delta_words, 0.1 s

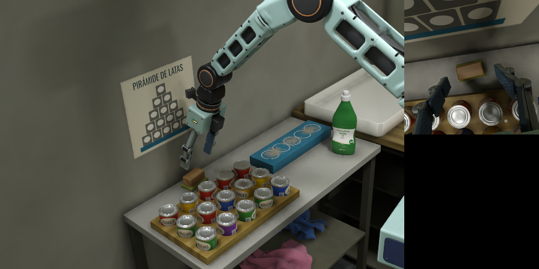R -79 695 1190, -25 94 21, 64 0 77, 87. Camera 795, -4 47 88, 100 9 0

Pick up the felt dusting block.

R left 5 down 2 away 2 tipaway 1 tipleft 1
